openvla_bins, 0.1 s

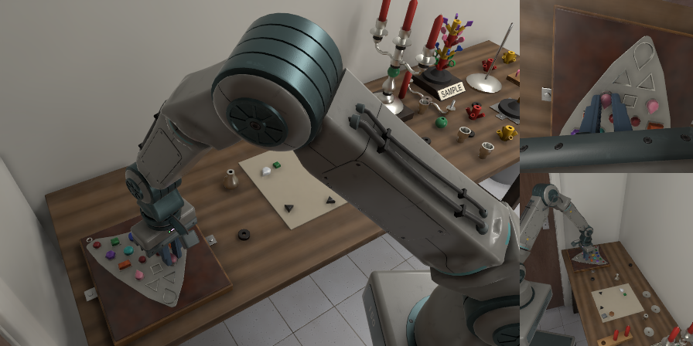R -176 164 809, -2 71 71, -69 50 -52, 14. Base. Camera 746, 2 -70 -71

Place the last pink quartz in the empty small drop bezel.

128 129 129 128 128 128 0 128 128 128
